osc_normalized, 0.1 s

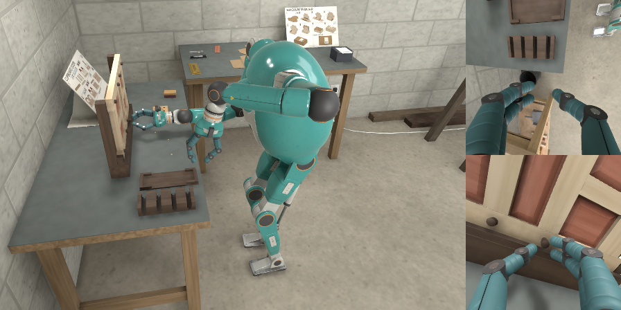R 638 -207 851, 100 -5 -2, -4 -90 44, 20, tips 0 -19 145, 12 18 146, -12 18 146. L 391 395 1021, 28 0 -96, -96 3 -28, 27, tips 0 23 146, 12 -22 147, -12 -22 147. Base. Camera 481 1363 1703, -16 -80 -57, -98 19 1

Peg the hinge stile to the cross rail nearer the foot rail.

[-0.006, -0.031, 0.008, 0.000, 0.000, 0.000, 0.68, 0.000, 0.000, 0.000, 0.000, 0.000, 0.000, 0.000, 0.000, 0.000, 0.000, 0.000, 0.000, 0.000, 0.000, 0.000, 0.56, 0.000, 0.000, 0.000, 0.000, 0.000, 0.000, 0.000, 0.000, 0.000, 0.000, 0.000, 0.000]
